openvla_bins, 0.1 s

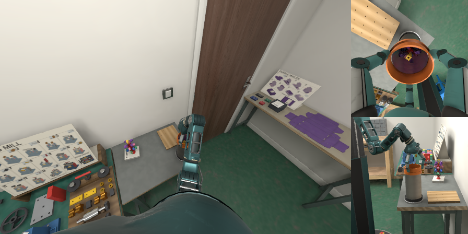R 63 133 772, 0 68 73, 51 63 -59, 96, tips 0 -55 152, 49 28 152, -50 29 152. Base. Head 20 47. Camera 880, 0 -68 -73

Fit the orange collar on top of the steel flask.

128 129 130 128 128 128 141 128 128 128 128 128 128 128 128 128 128 128 128 128 128
